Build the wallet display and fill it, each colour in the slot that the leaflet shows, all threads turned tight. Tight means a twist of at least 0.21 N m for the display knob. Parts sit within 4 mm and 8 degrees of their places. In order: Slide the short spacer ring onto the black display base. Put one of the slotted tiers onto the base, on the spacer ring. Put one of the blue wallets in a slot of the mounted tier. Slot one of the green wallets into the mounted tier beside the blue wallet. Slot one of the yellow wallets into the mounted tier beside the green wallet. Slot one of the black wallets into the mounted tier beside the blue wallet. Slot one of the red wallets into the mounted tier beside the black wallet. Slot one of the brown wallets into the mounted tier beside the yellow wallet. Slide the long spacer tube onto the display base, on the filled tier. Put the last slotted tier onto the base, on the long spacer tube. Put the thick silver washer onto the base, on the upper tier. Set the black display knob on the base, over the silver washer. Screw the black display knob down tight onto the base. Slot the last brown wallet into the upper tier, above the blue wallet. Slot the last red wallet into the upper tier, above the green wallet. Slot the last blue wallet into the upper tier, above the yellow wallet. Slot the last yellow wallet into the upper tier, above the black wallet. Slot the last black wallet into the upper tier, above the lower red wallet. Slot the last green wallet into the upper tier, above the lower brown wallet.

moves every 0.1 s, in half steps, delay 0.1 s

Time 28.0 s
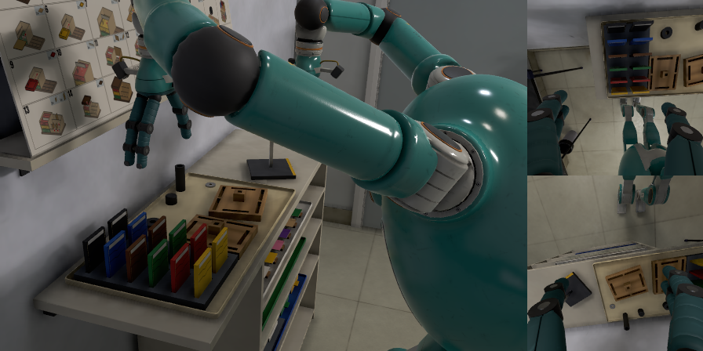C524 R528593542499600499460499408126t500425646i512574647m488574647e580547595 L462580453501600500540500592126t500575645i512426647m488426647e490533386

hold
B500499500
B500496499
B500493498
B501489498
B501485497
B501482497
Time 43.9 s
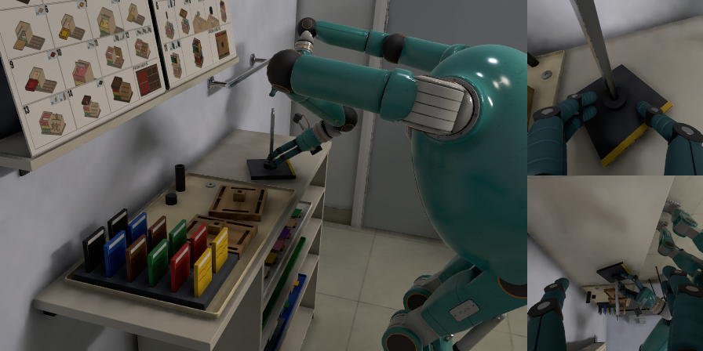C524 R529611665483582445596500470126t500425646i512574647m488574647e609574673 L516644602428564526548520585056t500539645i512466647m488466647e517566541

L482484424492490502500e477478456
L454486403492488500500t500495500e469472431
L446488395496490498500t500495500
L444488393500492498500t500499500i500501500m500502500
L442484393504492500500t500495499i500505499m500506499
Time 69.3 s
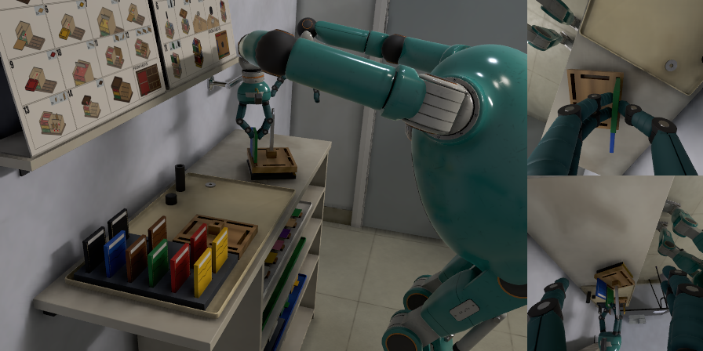C524 R529612665483582445596500470126t500425646i512574647m488574647e609574673 L498621592507600501401507486003t500511645i512491647m488491646e510552520

hold
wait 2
L502506500
L502512500500498498500
L502512500
L500508500
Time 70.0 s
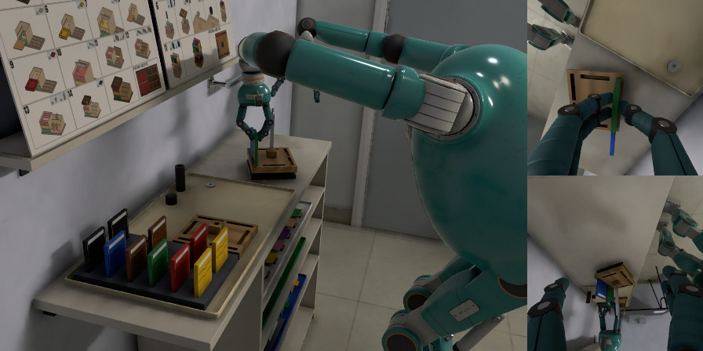C524 R529612665483582445596500470126t500425646i512574647m488574647e609574673 L499623592507600501401507485003t500511645i512491647m488491646e510553520

L500510500
L500514500
L500514500
L500514500
L500510500
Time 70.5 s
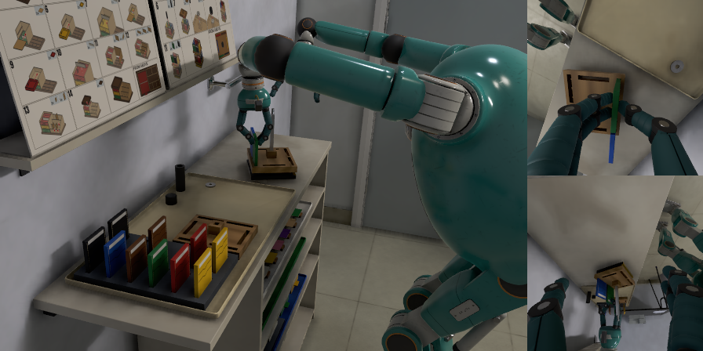C524 R529612665483582445596500470126t500425646i512574647m488574647e609574673 L499626592507600501401508485003t500511645i512491647m488491646e510555520

L500506500
hold
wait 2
Lt500493497i500506498m500506498
L500498500t500500501i500501500m500501500
Lt500501500i500499500m500499500
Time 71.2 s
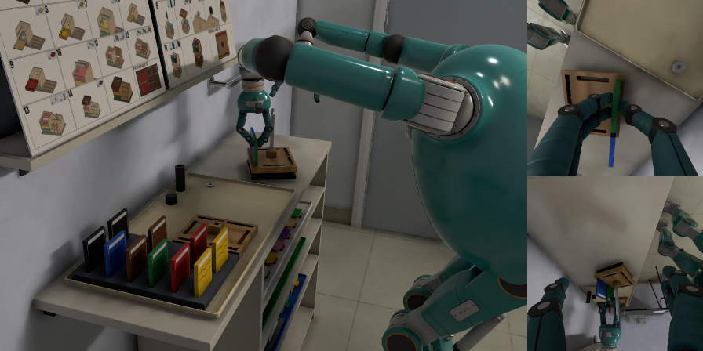C524 R529612665483582445596500470126t500425646i512574647m488574647e609574673 L499627592507600501401507485003t500511645i512491647m488491646e510556520

Lt500502500i500497500m500497500
Lt500503499i500496499m500496499
Lt500507499i500492499m500494499
Lt500505500i500494500m500495500
hold
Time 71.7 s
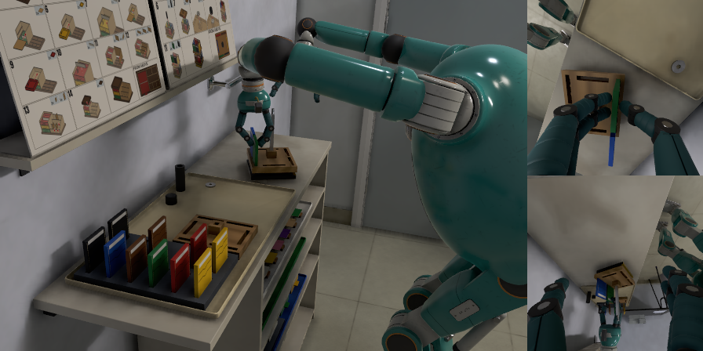C524 R529612665483582445596500470126t500425646i512574647m488574647e609574673 L499627592507600501401508485013t500516645i512486646m488486646e510555520

hold
Lm500499500
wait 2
L500486500
L500462500
L496454482498502500500
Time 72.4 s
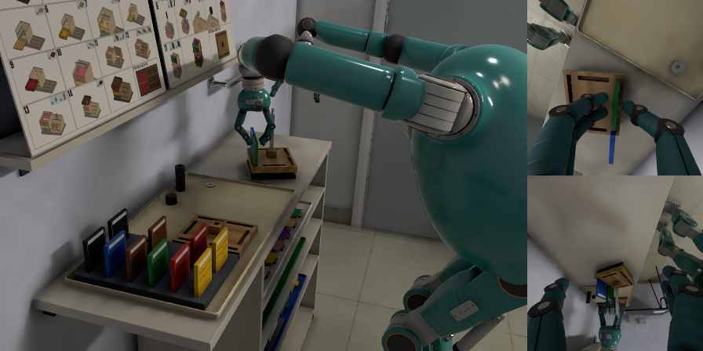C524 R529612665483582445596500470126t500425646i512574647m488574647e609574673 L499625592508600501401508485019t500519645i512483647m488483646e510555520

L489466448492506496500
L482484414488510494500
L476496387488512492500
L477506373488516490500
L481510372490518490500e498498410
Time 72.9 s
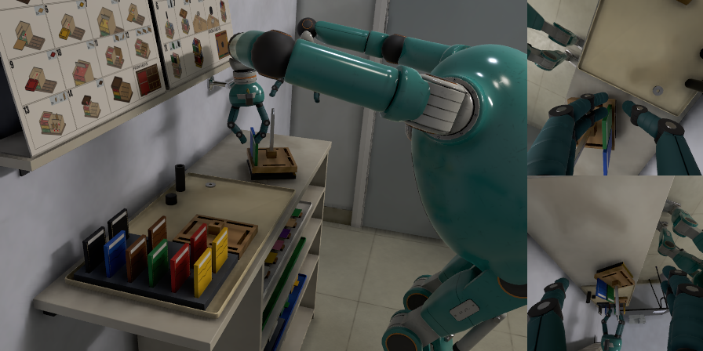C524 R529612665483582445596500470126t500425646i512574647m488574647e609574673 L495619572512599493401512492019t500519645i512483647m488483646e508551508

L483510372492518492500e506496402
L487510370496520494500e512500396
L489512368500522498500e522498388
L489512370502522500500
L487512372502522502500
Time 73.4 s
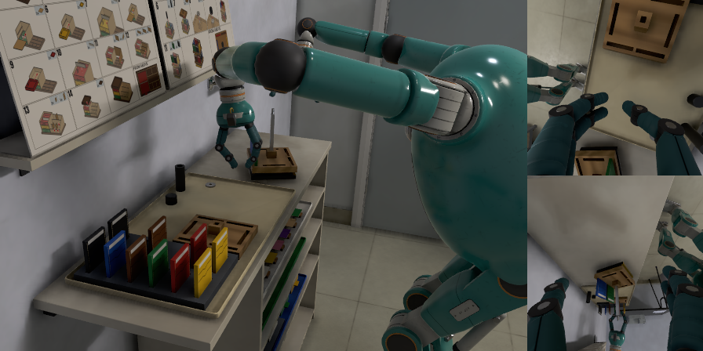C524 R529611665483582445596500470126t500425646i512574647m488574647e609574673 L491622536515598487402516511019t500519645i512483647m488483646e511551480

L487514370502520506500
L485512370502516508500
L485508370498512508500
L485506370496510510500
L487506372494506510500
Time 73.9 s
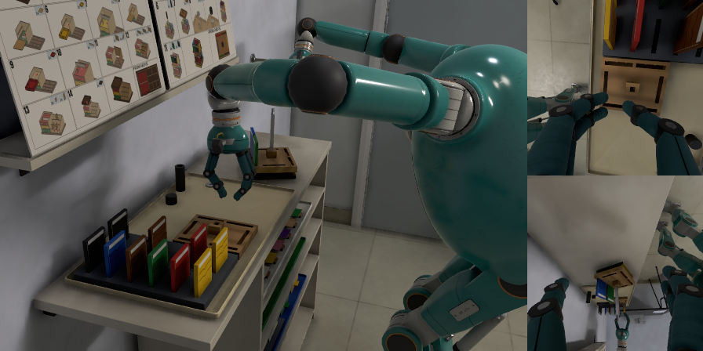C524 R529612665483582445595500470126t500425646i512574647m488574647e609574673 L488625500507599486404511526019t500519645i512483647m488483646e524552452

L490508388492504508500
L494510410492502506500
L497508442496500504500
L499504476
hold
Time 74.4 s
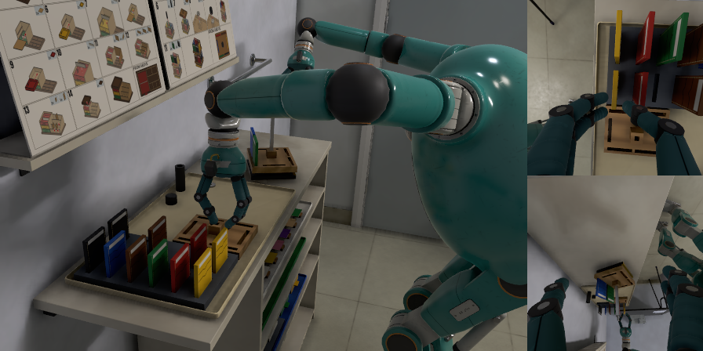C524 R529612665483582445596500470126t500425646i512574647m488574647e609574673 L486627476501598482404506528019t500519645i512483647m488483646e538552438

hold
hold
hold
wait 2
L500514500
L502526498
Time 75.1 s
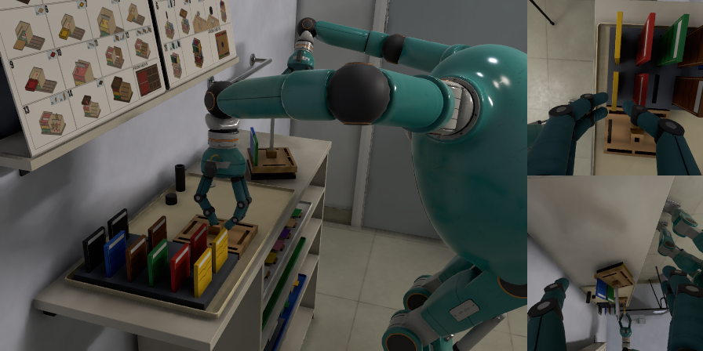C524 R529612665483582445596500470126t500425646i512574647m488574647e609574673 L486627476501598482404506528019t500519645i512483647m488483646e538552438

L502530496
L500528498t500496500i500504500m500503500
L500520498t500495500i500505500m500504500
L500512500t500495500i500505500m500504500
Lt500495500i500506500m500504500
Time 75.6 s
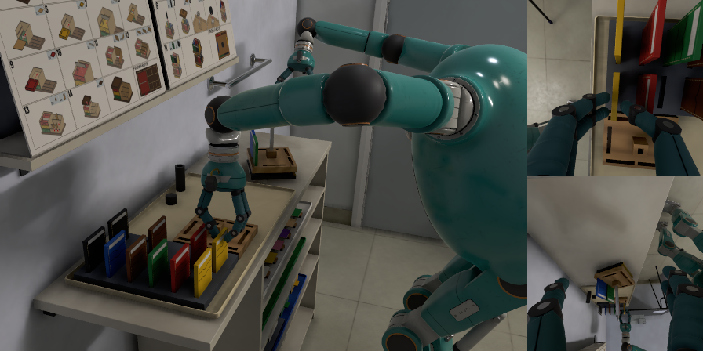C524 R529612665483582445596500470126t500425646i512574647m488574647e609574673 L486634475501598482404506528012t500515645i512486647m488485646e537552439

Lt500495500i500505500m500504500
Lt500495500i500506500m500504500
Lt500500499i500501499m500504500
L500494500t500496498i500504498m500502499
L500486500t500490496i500508497m500505498
L500472504498502498500t500485493i500511495m500509496
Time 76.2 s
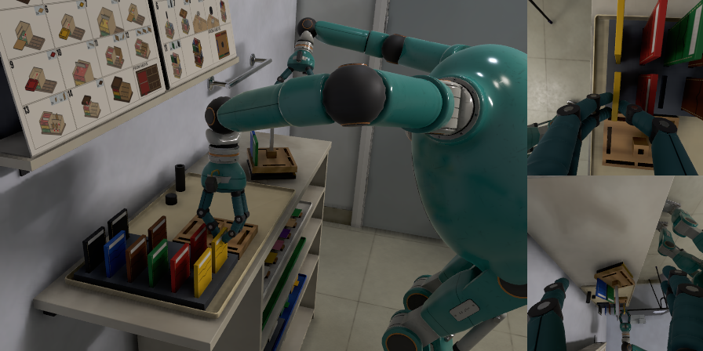C524 R529612665483582445596500470126t500425646i512574647m488574647e609574673 L486634475501598482404506528005t500512646i512490647m488489647e537552439

L502462514498504498500t500484493i500512495m500510496
L505456546498514498500i500513494m500511495
L512456582498528496500t500486493
L520464610498536492500
L525474623498538492500e441492567
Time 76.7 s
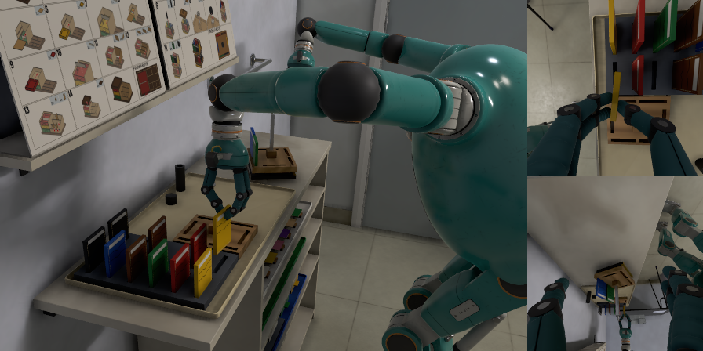C524 R529612665483582445596500470126t500425646i512574647m488574647e609574673 L487624485501598480408508539003t500510645i512490647m488490646e534552442

L531484625496538492500
L537490625496538492500
L547502623496536490500
L551508623498534488500
L551508621498532490500e456496607
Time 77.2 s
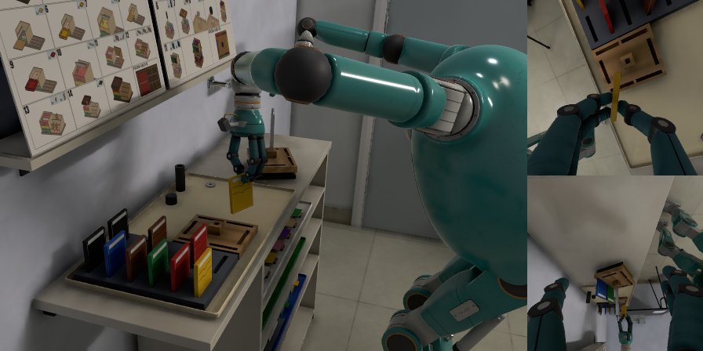C524 R529611665483582445596500470126t500425646i512574647m488574647e609574673 L496620519501597477429517568003t500510645i512490647m488490646e518550463

L553508621500534492500e464498609
L551504621502534494500e474498611
L547502621504534496500
L541498623506536500500
L535494625508536504500
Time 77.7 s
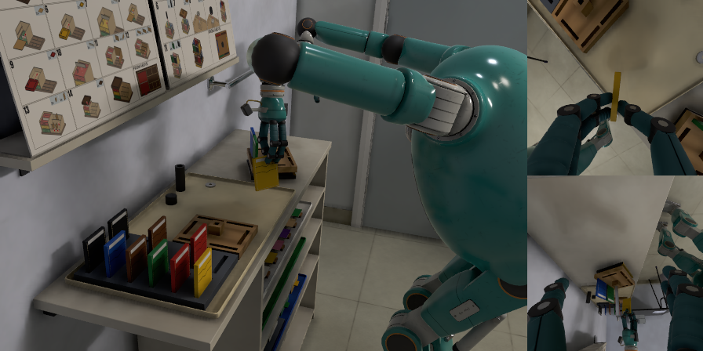C524 R529612665483582445596500470126t500425646i512574647m488574647e609574673 L510622552500597476455521587003t500510645i512490647m488490646e509550493

L527492627512534508500
L521494620514530512500e514498592
L514502598514524512500e516496574
L504510572512516510500
L499510536508508504500
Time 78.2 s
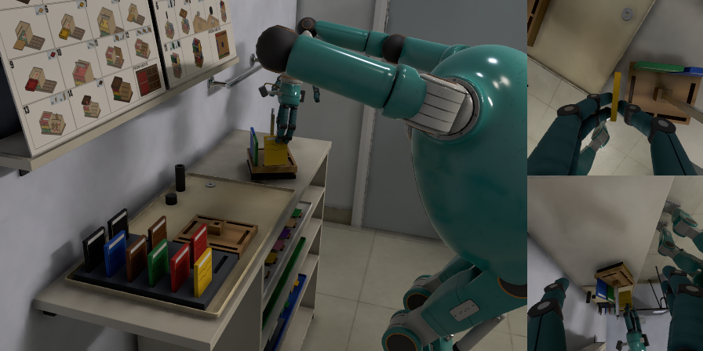C524 R529611665483582445595500470126t500425646i512574647m488574647e609574673 L516621585486598487481510598003t500510645i512490647m488490646e511550520

hold
hold
hold
L500500500
hold
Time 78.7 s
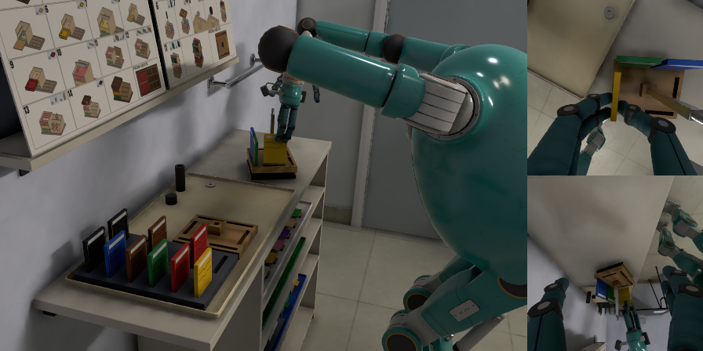C524 R529612665483582445596500470126t500425646i512574647m488574647e609574673 L516622589484598491485507599003t500510645i512490647m488490646e511551523

hold
L500506500500498502500
L498510502500494502500
L498510502
L500506502
L502510500
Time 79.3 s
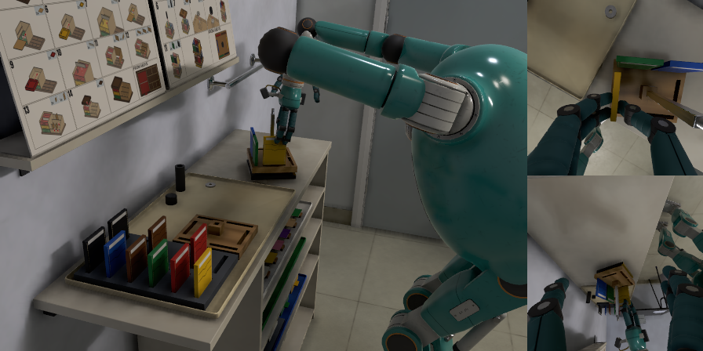C524 R529612665483582445596500470126t500425646i512574647m488574647e609574673 L516624590484598490482507598003t500510645i512490647m488490646e511552524

L500514500
L500516500
L500514500
L500510500
hold
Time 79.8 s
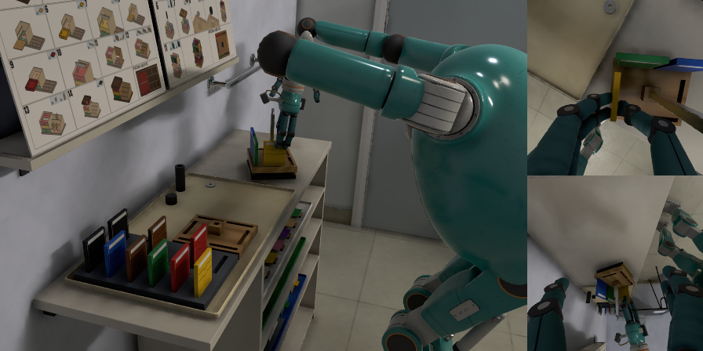C524 R529612665483582445596500470126t500425646i512574647m488574647e609574673 L516627590484598490482507598003t500510645i512490647m488490646e511554524

L500502500
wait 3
Lt500493497i500506498m500506498
L500498500t500500501i500501500m500501500
Lt500501500i500498500m500498500
Lt500502500i500497500m500497500
Lt500503499i500496499m500496499
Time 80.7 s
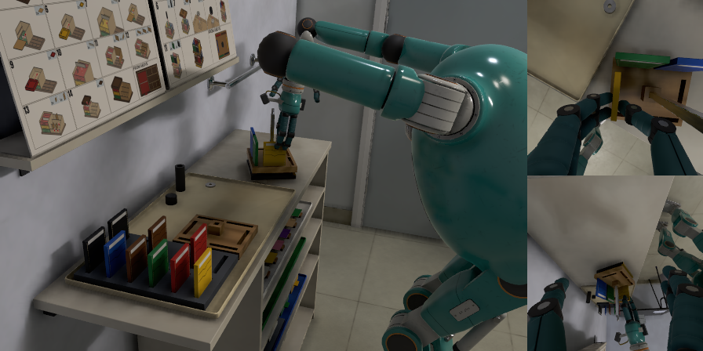C524 R529612665483582445596500470126t500425646i512574647m488574647e609574673 L516627590484598490482507598006t500512646i512489647m488488647e511554524

Lt500507500i500494500m500494500
Lt500506500m500496500
Li500496500
hold
hold
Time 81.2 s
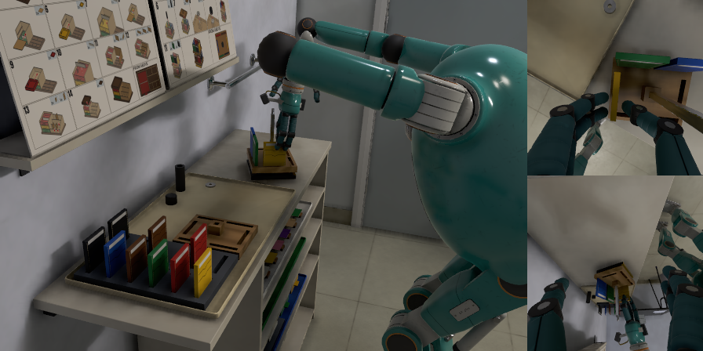C524 R529612665483582445596500470126t500425646i512574647m488574647e609574673 L516627590484598490482507598019t500518646i512482647m488483646e511554524

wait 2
L500488500
L500464500
L494454486496498502500
L485464464488494504500
L467486437480488510500
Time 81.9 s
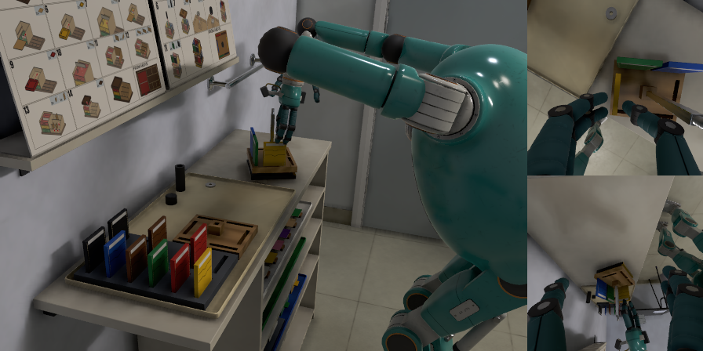C524 R529612665483582445596500470126t500425646i512574647m488574647e609574673 L515621589483598489482507598020t500519646i512482647m488483646e512551523

L450504415474482513500
L434516407472478515500
L422522410474474517500e494502478
L412526418478470520500
L403530428482470522500
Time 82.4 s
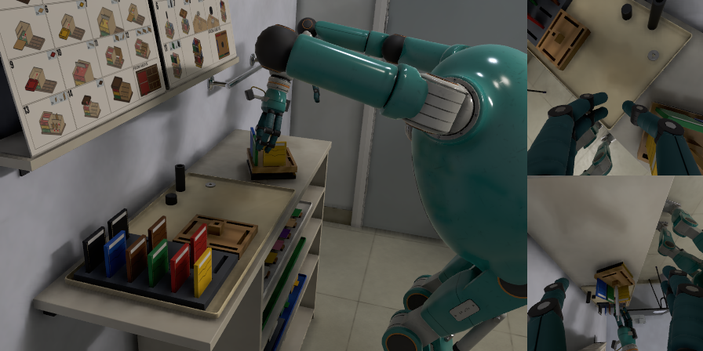C524 R529612665483582445596500470126t500425646i512574647m488574647e609574673 L501622566476590464463525589020t500519646i512482647m488483646e510549516

L399534436484470522500
L397538440488470522500
L399538440490470522500
L401538436488470522500
L405536430488470522500
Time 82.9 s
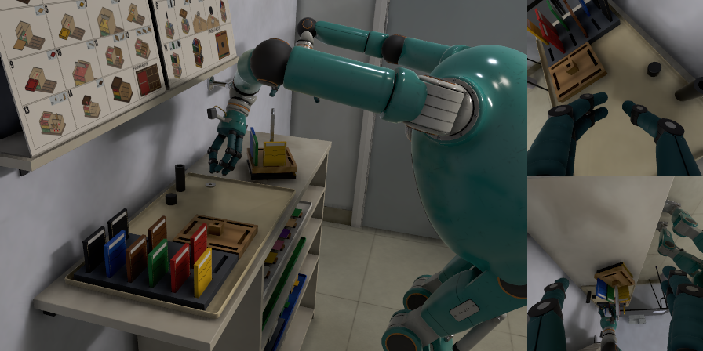C524 R529612665483582445596500470126t500425646i512574647m488574647e609574673 L474631547473579444434527570020t500519646i512482647m488483646e508557514

L410530422488472524500
L414518414487472526500
L418506408489472530500
L422496406491476532500
L426488404491480532500
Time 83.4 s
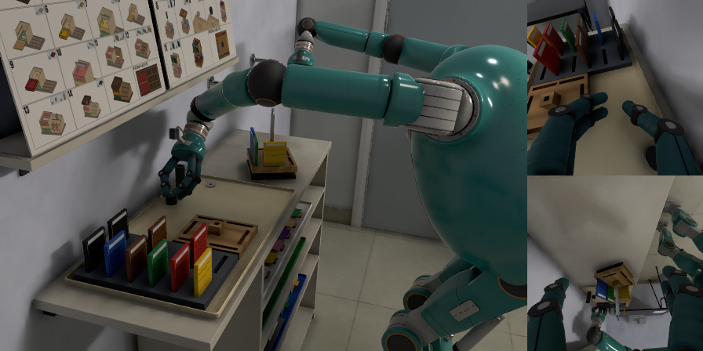C524 R529612665483582445595500470126t500425646i512574647m488574647e609574673 L449637524475565428412516545020t500519646i512482647m488483646e506568514

L438486415493484530500
L453490429494490522500
L471494455498496512500
L488498482500498506500
L498500496
